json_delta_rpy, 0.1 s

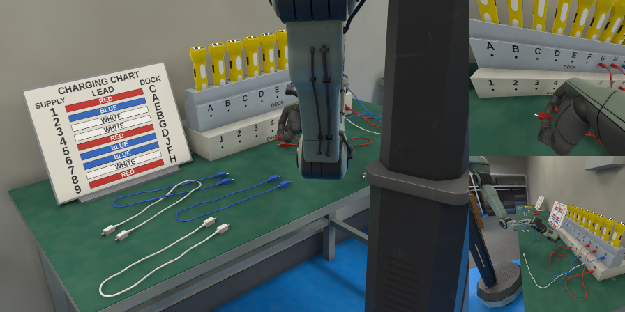R 476 -491 50, 30 29 -91, 70 -71 0, 0, tips 23 42 129, 26 68 132, 8 53 77, -14 50 69. Base. Camera -285 631 599, 59 -70 -40, -78 -62 -7

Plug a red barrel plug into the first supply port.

{"arm": {"position": {"x": 3.1, "y": 11.2, "z": 6.1}, "rotation": {"roll": 0.1, "pitch": 0.1, "yaw": -5.5}}}
